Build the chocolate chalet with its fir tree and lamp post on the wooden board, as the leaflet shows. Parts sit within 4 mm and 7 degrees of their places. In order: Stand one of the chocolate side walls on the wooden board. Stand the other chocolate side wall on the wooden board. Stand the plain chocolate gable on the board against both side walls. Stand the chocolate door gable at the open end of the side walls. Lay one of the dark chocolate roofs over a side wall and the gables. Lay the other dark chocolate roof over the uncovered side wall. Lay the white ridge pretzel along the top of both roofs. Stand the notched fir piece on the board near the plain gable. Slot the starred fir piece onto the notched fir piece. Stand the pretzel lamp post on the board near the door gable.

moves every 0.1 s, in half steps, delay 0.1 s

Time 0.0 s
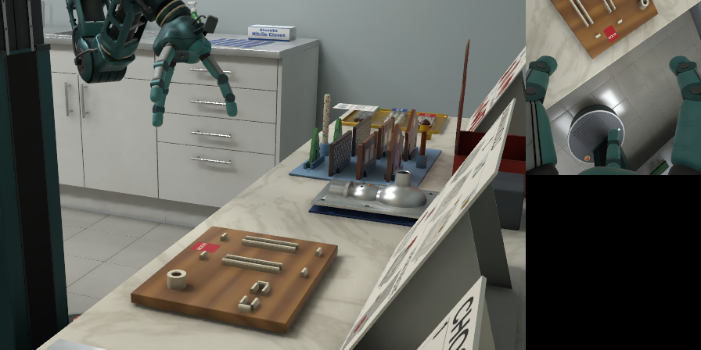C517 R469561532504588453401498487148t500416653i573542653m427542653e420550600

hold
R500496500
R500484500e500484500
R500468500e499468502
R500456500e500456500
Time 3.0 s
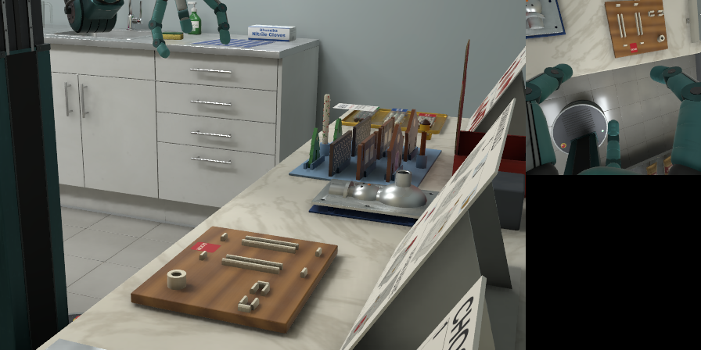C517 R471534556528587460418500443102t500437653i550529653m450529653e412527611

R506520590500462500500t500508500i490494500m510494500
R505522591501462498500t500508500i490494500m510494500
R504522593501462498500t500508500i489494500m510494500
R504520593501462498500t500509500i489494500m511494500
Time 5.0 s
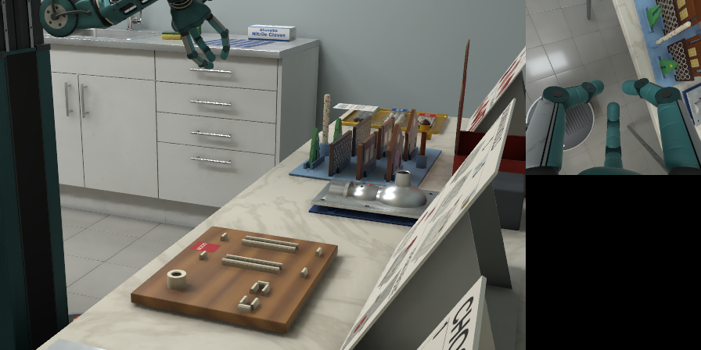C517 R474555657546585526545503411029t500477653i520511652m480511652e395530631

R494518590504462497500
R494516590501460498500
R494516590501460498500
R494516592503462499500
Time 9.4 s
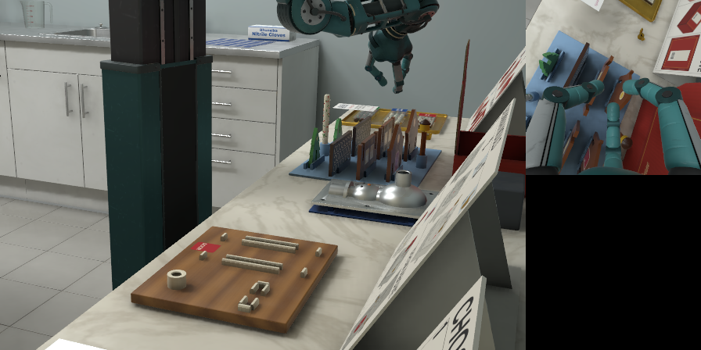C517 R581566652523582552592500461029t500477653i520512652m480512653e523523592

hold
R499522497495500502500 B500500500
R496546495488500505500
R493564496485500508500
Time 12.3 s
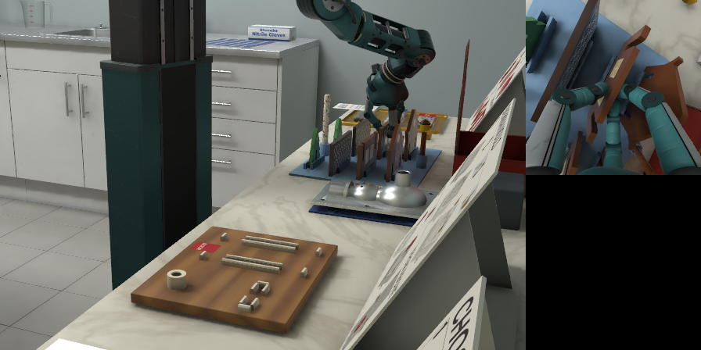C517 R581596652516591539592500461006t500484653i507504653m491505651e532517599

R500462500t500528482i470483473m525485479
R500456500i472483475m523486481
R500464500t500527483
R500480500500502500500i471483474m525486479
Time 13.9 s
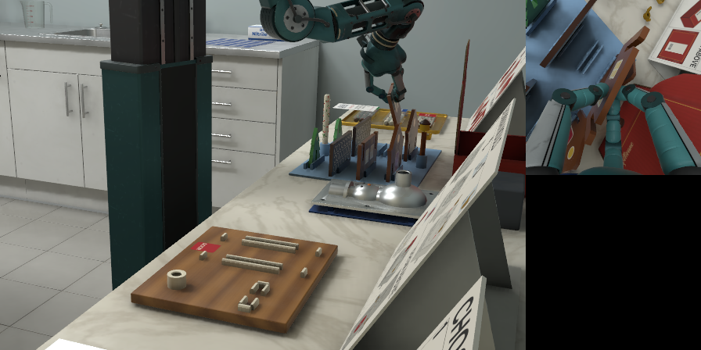C517 R581571638540581543591465479002t500485652i505503651m494503649e510528587

R499488413499480468500
R498498403499478468500
R497506396498478470500
R495510391496478473500
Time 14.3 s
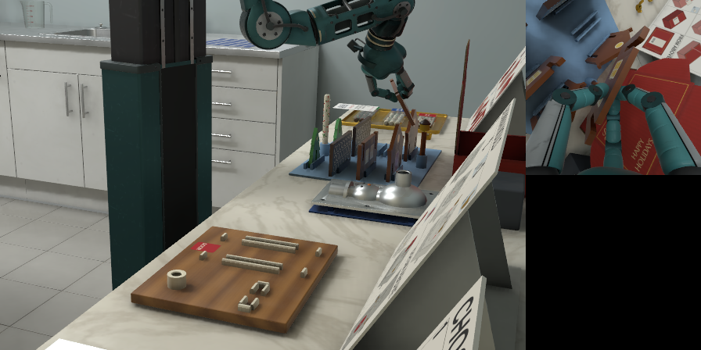C517 R580569619551570550583445493002t500485652i505503651m494503649e500530581

R496512389494478477500
R497512387494478478500
R495514388493478480500
R494512390493478483500
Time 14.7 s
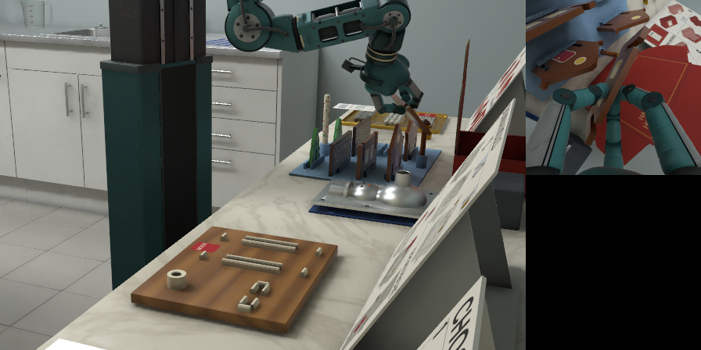C517 R579571595554563556572431509002t500485652i505503651m494503649e497530578

R492510389495478484500
R488508387494480485500
R486506388493480487500
R483504388491478491500
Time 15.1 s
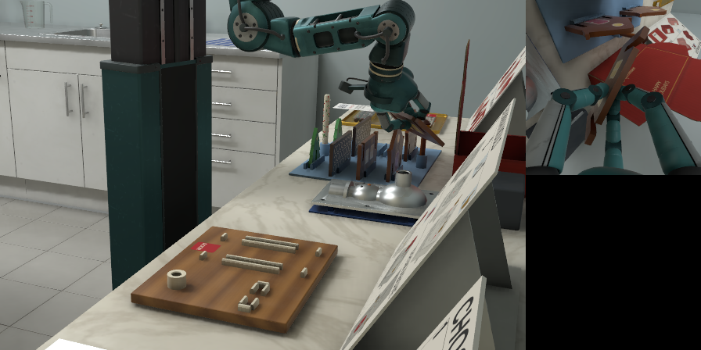C517 R576573572551559563561424522002t500485652i505503651m494503649e502529572

R478500388490478493500
R473498390491478495500
R469496393490478497500
R463492396488478501500
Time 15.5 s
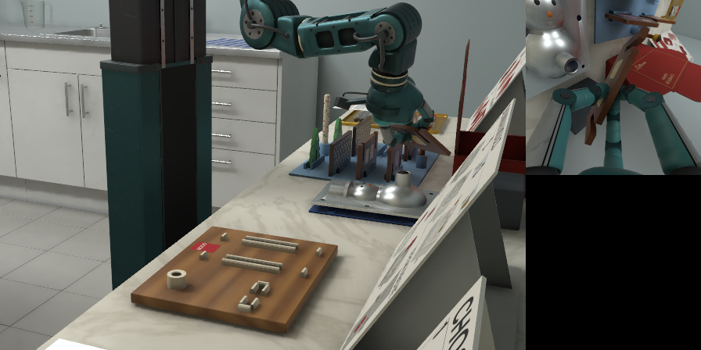C517 R570573548543560567552423536002t500485652i505503651m494503649e508526561

R458490398489478503500
R449490402487478507500
R444488406485478510500
R437486411483478514500
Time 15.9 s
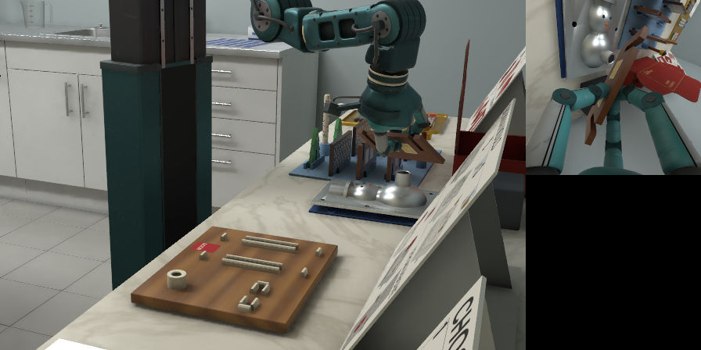C517 R559571527530567568547428550002t500485652i505503651m494503649e511522549

R433486414484480517500
R430488419483480518500
R426492422480480521500
R425500423477482522500
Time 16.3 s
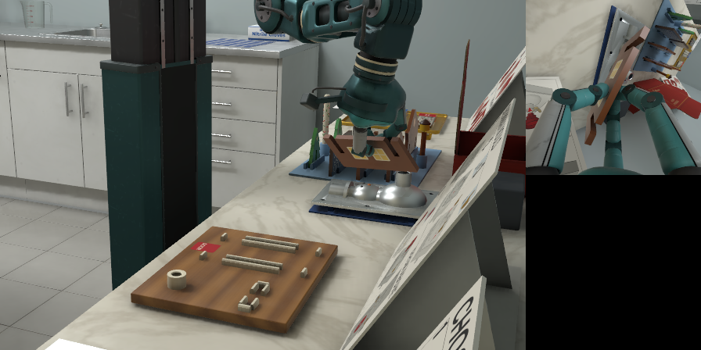C517 R543569509512577563546440565002t500485652i505503651m494503649e512518541

R425506425476482523500
R424516430476482523500
R425524432473482524500
R429532439472482526500
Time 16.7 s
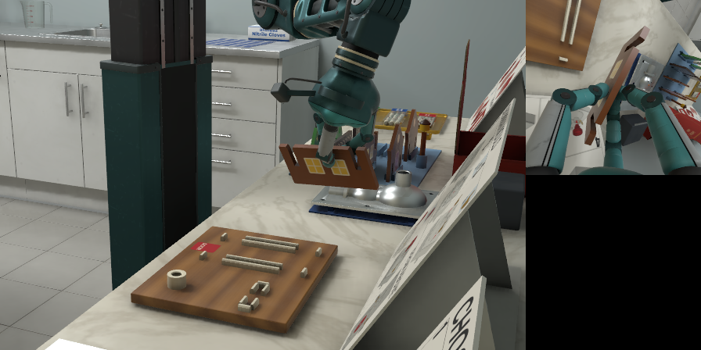C517 R526572494491586549545460579002t500485652i505503651m494503649e510517538

R432538445472484526500
R440542452473484524500
R448544458474482522500
R460540469475484521500
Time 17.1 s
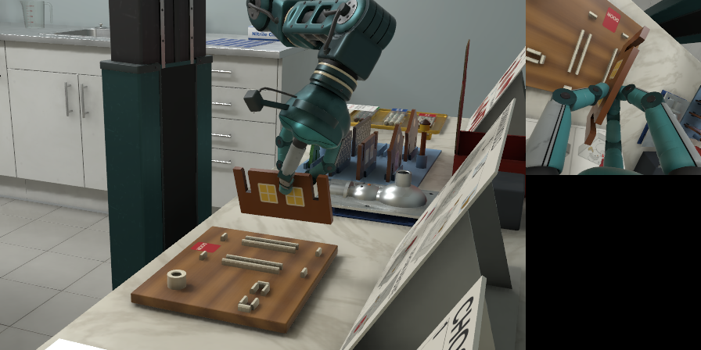C517 R511580482469590531541483590002t500485652i505503651m494503649e508518540

R471534478479486518500
R484524487484490512500
R494514494490494506500
R499508497494496503500
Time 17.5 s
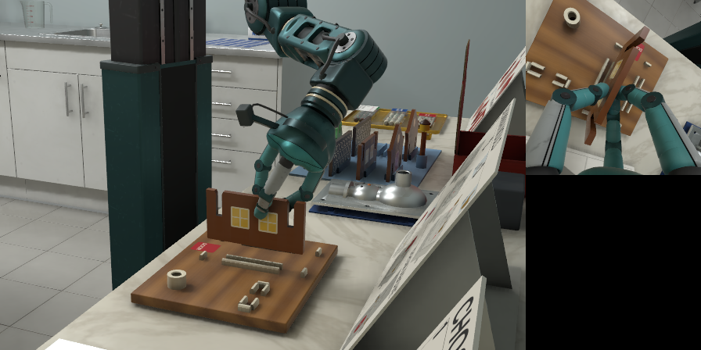C517 R504586477457589516534499594002t500485652i505503651m494503649e507520543

hold
R500500500
hold
R499500502
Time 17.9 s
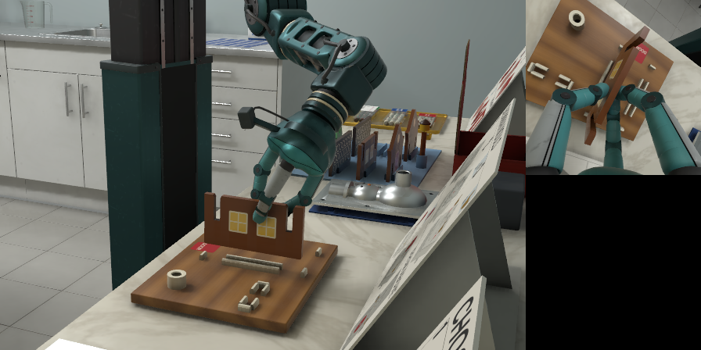C517 R504587477456589514532501595002t500485652i505503651m494503649e507520543

R499510502498502499500
R499522502496502498500
R499524502
R500520500
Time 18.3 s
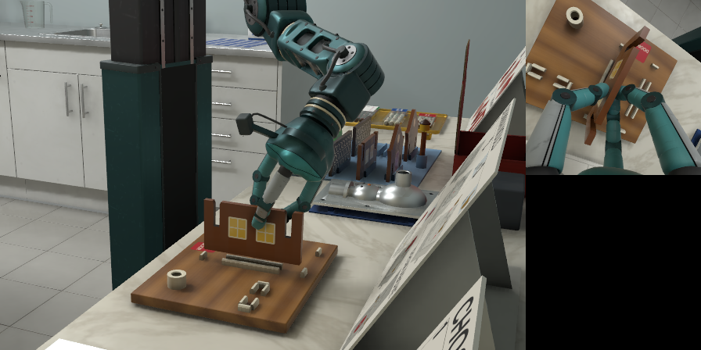C517 R504590477457589513533502594002t500485652i505503651m494503649e507520543

R500516500
R500514500
R499510502
hold
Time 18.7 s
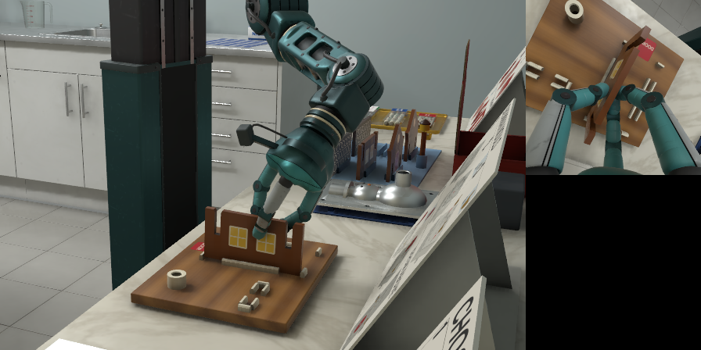C517 R504593477457589513533502594002t500485652i505503651m494503649e508519542

hold
Rt500521488i478487482m519489485
Rt500507497i492495495m507496496
Rt500499500i501500500m499500500
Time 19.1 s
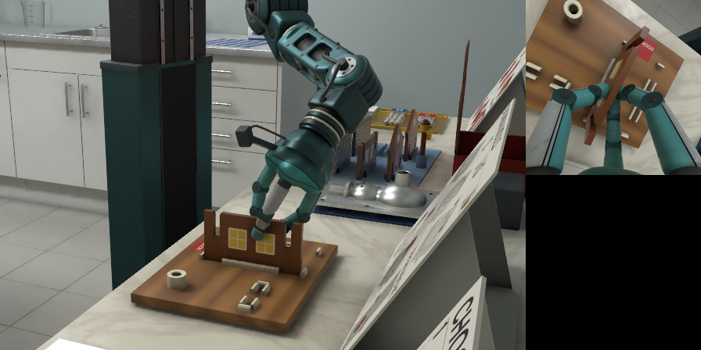C517 R504593477457589513533502594003t500484653i506503652m494503649e508519542

Rt500499500
Rt500499500i501501500m499501500
Rt500499500i502501500m498501500
Rt500499499m498501500
Rt500499499i502501499m498501500
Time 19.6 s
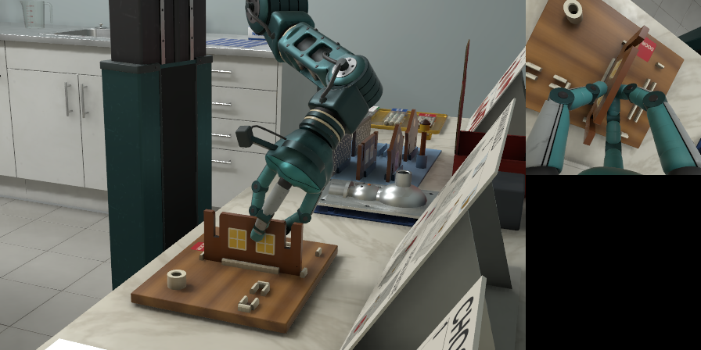C517 R504594478457589513533502594009t500481653i508505652m492505650e508519542

hold
hold
R501496498t500498500i504502500m497502500
R505480498t500496500i509505501m493504502
R511462497t500498500m492504502
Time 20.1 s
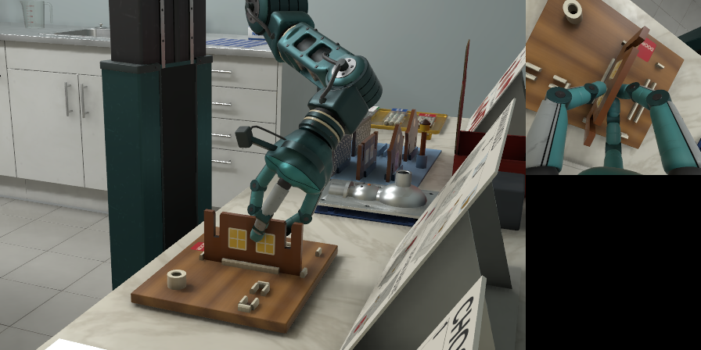C517 R504593477457589513533502594014t500479652i511507651m489506650e508519543

R514452499i506504501m494504502
R517450502501498498500
R523458521503488495500m498501501
R529470543506478489500t500499500i502501500m498501500
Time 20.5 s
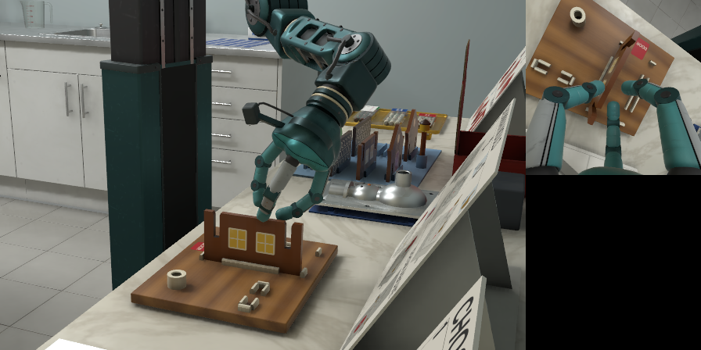C517 R507583477458590512532502595026t500478652i519511652m482510652e507521547

R537482570508470489500m498501500
R542490586509468487500
R544496596509470487500
R543500598508470486500
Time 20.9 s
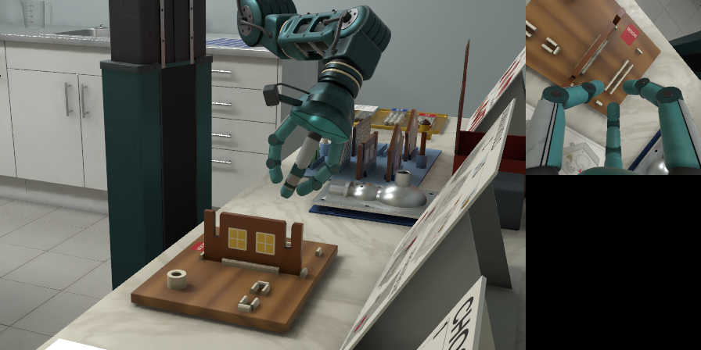C517 R516579493464593508510495599029t500477652i520512652m480511652e502528562

R542504600508472486500
R542504600509472487500
R541504602509472487500
R539504601509474487500
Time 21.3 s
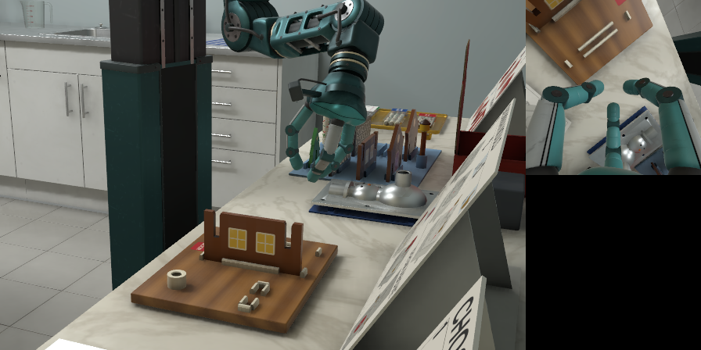C517 R526580514471596506488490599030t500477652i520512652m480512652e493530576

R539506601510474485500
R539506601510474485500
R536504601509474487500
R536504601509472487500
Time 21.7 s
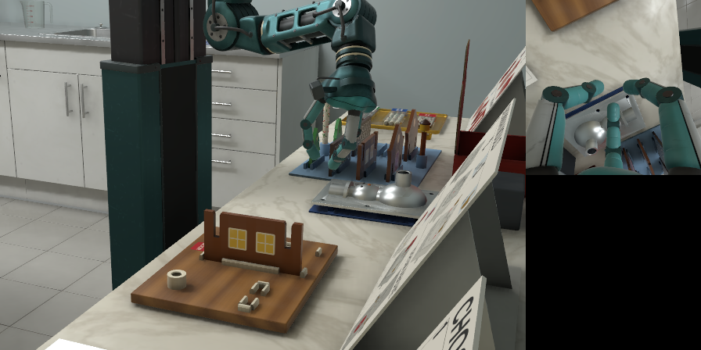C517 R534580535479598506467487594030t500477652i520512652m480512652e484530584

R536504601510472485500
R536504601511472483500
R536504601511472483500
R535504603510472485500
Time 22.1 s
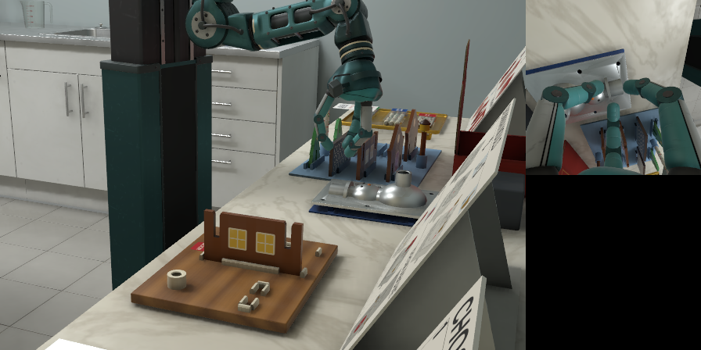C517 R542581556488599509446486583030t500477652i520512652m480512652e476529584

R535504603510472485500
R533504602511472483500
R531504603511470483500
R531506603512470482500
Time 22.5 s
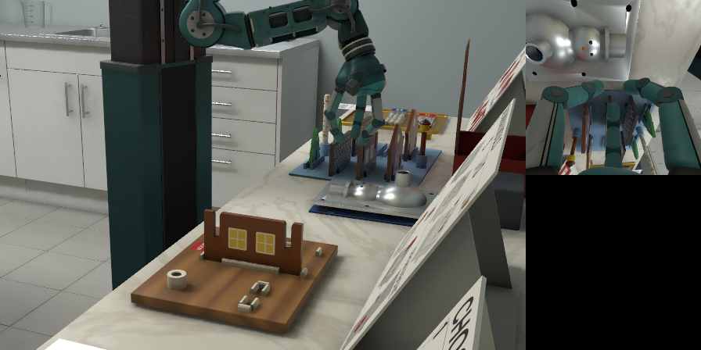C517 R550581578497599513429489569030t500477652i520512652m480512652e473529579

R530508600512468482500
R527510594511468483500
R522510578510472482500
R517512561509476484500
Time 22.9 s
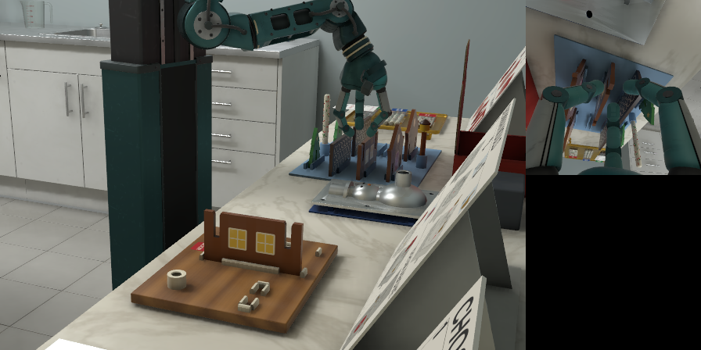C517 R556583599505598520413495550030t500477652i520512652m480512652e475529575

R510512540507482488500
R506510522504488493500
R501506510502494496500
hold
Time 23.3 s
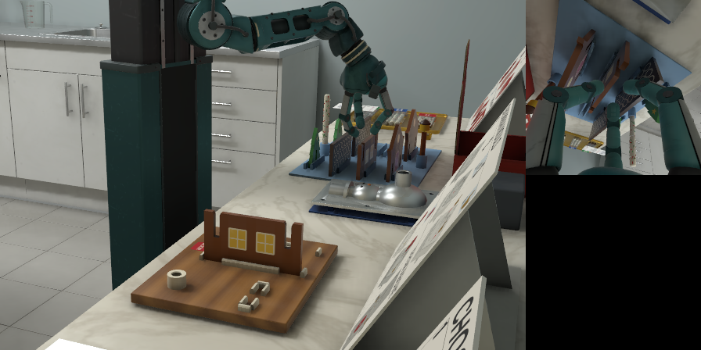C517 R558585606510597523408500539030t500477652i520512652m480512652e475529575

hold
hold
R501516503
R500530504
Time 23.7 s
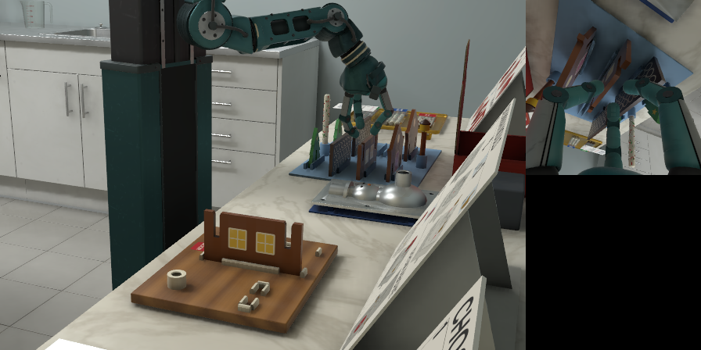C517 R558586607510597524408500539030t500477652i520512652m480512652e475529575

R502538505501500498500
R502540505t500502500i498499500m501499500
R502534505t500505500i496498500m503498500
R501526503
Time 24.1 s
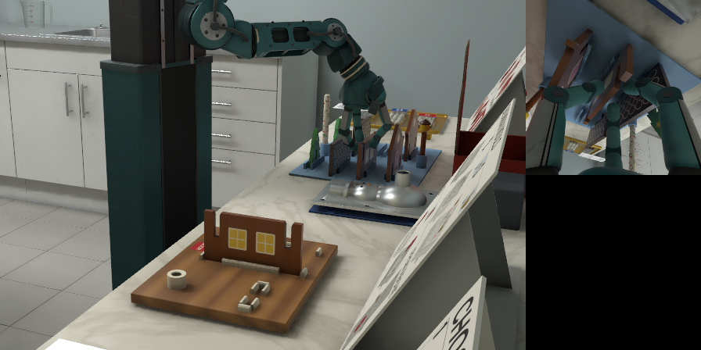C517 R558594608511596524408500539026t500479652i519511652m481511652e476529575

R500514500t500505500i496498500m503498500
Rt500504500i496498500m503498500
R500500500t500505500i496498500m503498500
Rt500505500i496498500m504498500
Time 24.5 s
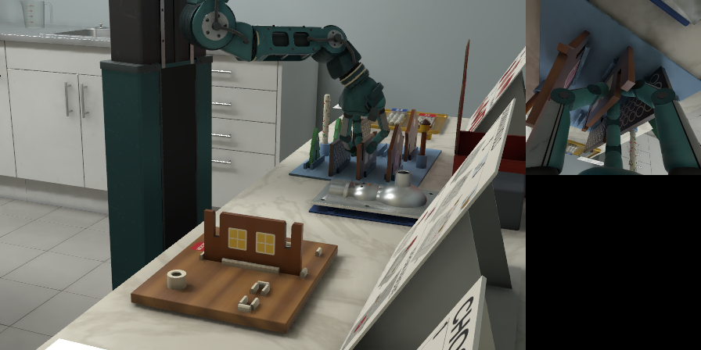C517 R558596608511596524408501539016t500485652i515508652m485509652e476529575

Rt500502500i496498500m504498500
Rt500499500i500500499m504498500
Ri501500500m505497500
Rm505497500
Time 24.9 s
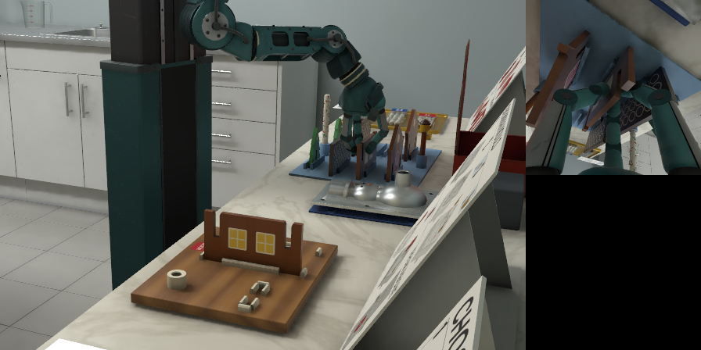C517 R558596608511596524408501539013t500484653i514508652m488507653e476529575

Rm505497499
R500498500m504498499
R500480500t500512495i487493493m513493492
R500462500t500521488i476486483m523486482
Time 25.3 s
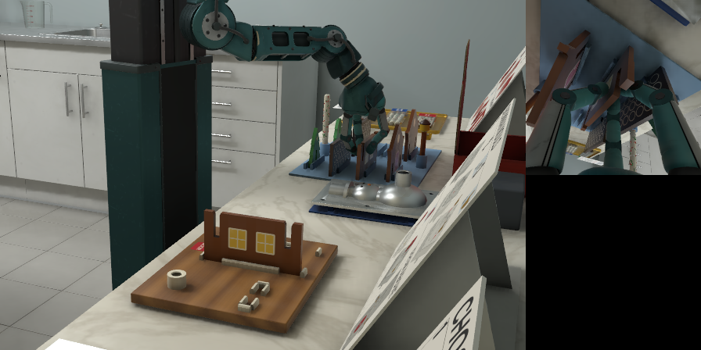C517 R558594608511596524408501539009t500485653i512507652m491505653e476529575

R500458500t500528483i471483477m530482474
R500464500t500528482i477487482m527484476
R500478500t500527483i479487484m526484478
Ri480487484m525484478
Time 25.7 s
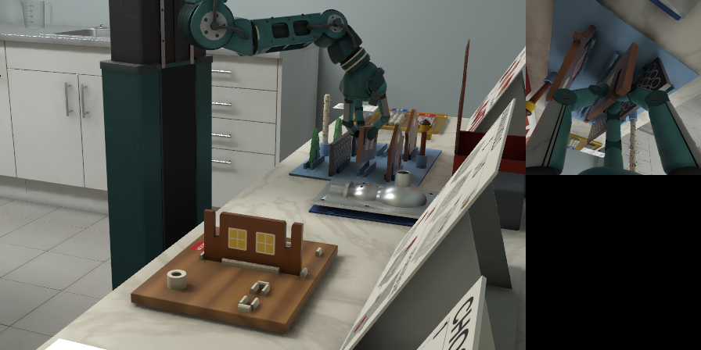C517 R558587608511596524408501539002t500485653i506504649m494503651e475529574

Ri480487484m525484478
Ri480487484m525484478
R500496500502502501500i480487484m525483478
R498484492503508504500i480487484m524483478
R498468478503514506500i481487484m524483478
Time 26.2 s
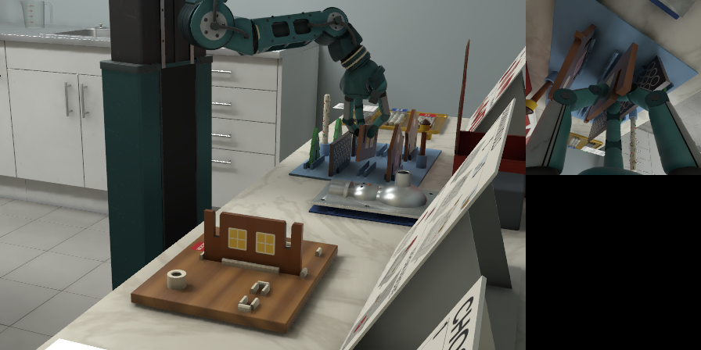C517 R558586607510596525409499541002t500485653i506504649m494503651e475529575

R493450458503522511500i481486484m524482478
R489438437505528512500t500528482i481486485m524482478
R484438421503530511500i481486485m524482478
R480446412503530511500i482486485m523482478
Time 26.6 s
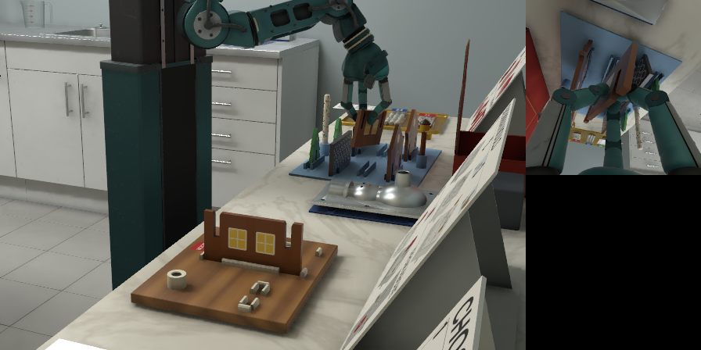C517 R556574595508596526418491557002t500485652i506504649m494503651e473529577

R481456405501530510500i482486485m523481478
R483464400500530509500i482485485m523481478
R483470397501530507500i482485485m523481478
R479476396500532504500i482485486m523481479
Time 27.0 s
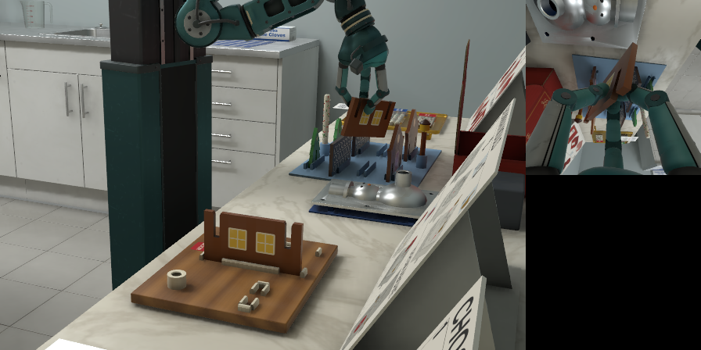C517 R551566574508596526434485573002t500485652i506504649m494503651e474529583

R474482397499532502500i483485486m522480479
R467486398497532501500i483485486m522480479
R459492398496532498500i483485486m522480479
R454496400495532497500t500528481i484485486m522480478
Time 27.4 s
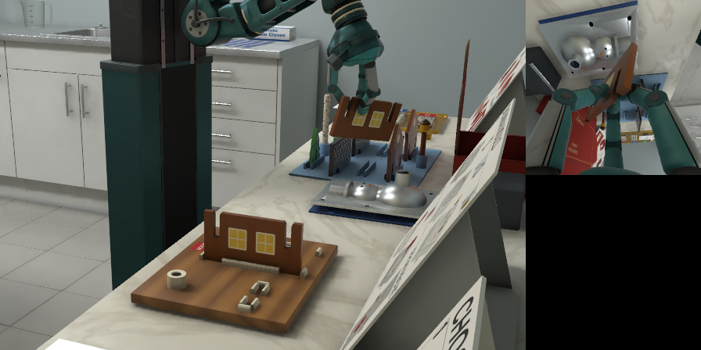C517 R544563553514596524453485587002t500485652i506504649m494503651e477529589

R449500404496532495500i484485486m522480478
R445502409494534494500i484485486m522480478
R439508410492534493500i484485487m522480479
R433512414493534492500i485485487m521479479
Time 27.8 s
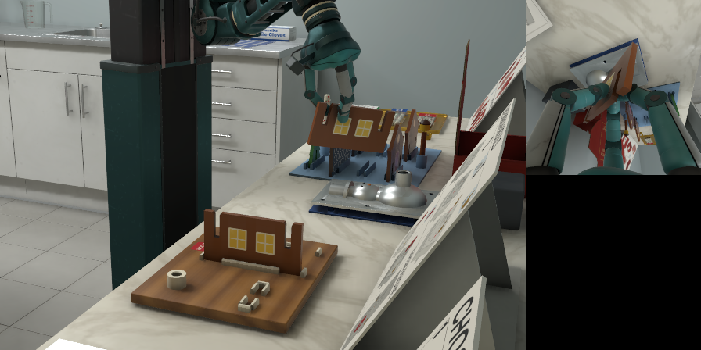C517 R533563533523596516475490596002t500485652i506504649m494503651e481529593

R431518417491536491500t499529481i485485487m521479479
R430524419490536493500i485485487m521479479
R430534424490534493500i486485488m521479479
R431542426490534493500i486485488m521479479
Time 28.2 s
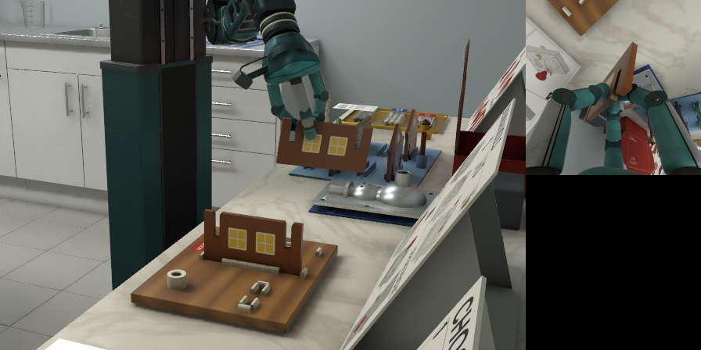C517 R518568516533594504499496600002t500485652i506504649m494503651e487529594

R433552434490534493500i486485488m521479479
R437560441492534493500t499529481i486485488m520479479
R444562452492532493500i487485488m520479479
R456558463492528493500t499529481i487485489m520478480
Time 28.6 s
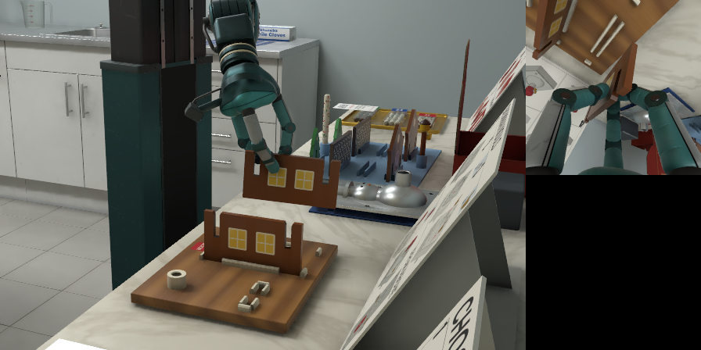C517 R505580504538592491523500597002t500485652i506504649m494503651e490530592

R469544477493522496500i487485489m520478480
R483530486496516498500t499529480i488485489m520478479
Rt499529480i488485489m520478479
R498504499t499529480i488485489m519478479
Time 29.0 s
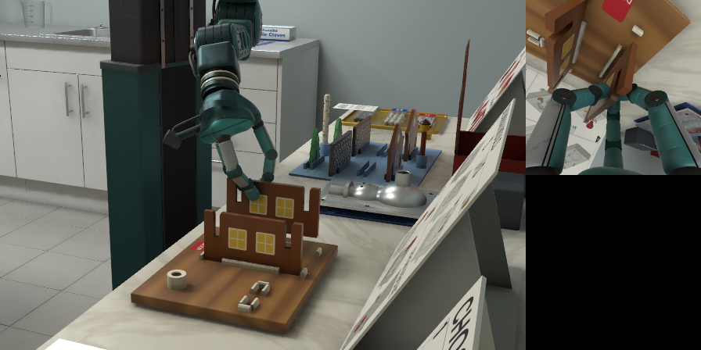C517 R500587500538591484534502594002t500485652i506504649m494503651e490530591

R500500500497500501500i488485490m519478480
Rt499529480i489485490m519478480
Rt499529480i489485490m519478480
R500502500t499530480i489485490m519477480
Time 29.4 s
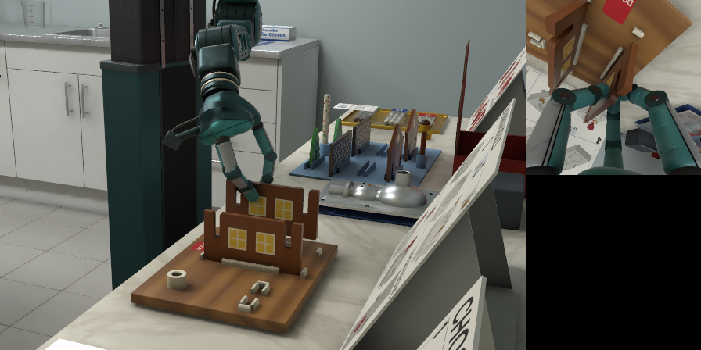C517 R500587500538591484534503594002t500485652i506504649m494503651e490530592

R499512497503500499500t499530480i489485490m519477480
R499520497504498497500t499530480i490485491m518477480
R499520497t499530480i490485491m518477480
R498518499t499530480i490485491m518477480
